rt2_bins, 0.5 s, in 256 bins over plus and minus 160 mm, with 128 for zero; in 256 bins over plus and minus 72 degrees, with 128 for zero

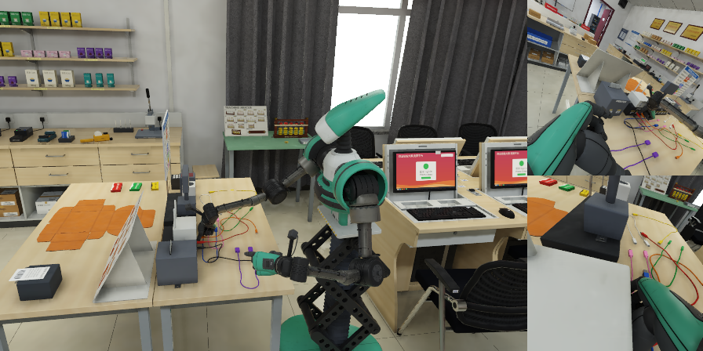R 620 -177 26, 35 0 -94, -24 -97 -9, 7, tips 15 32 106, 17 66 109, 6 43 73, -10 41 63, -22 39 58. L 397 288 217, -14 -90 -40, -99 15 1, 72, tips 15 12 123, 15 -106 124, 6 -44 74, -10 -40 67, -21 -39 60. Base. Camera 606 1411 934, -17 -92 -35, -99 17 3

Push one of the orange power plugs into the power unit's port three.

0 120 119 127 124 109 148 236 129 129 128 128 127 127 128 128 128 128 128 130 128 128 129 128 128 128 128 128 128 64 128 128 128 128 128 128 128 128 128 128 128 128 128 128 128 128 128 128
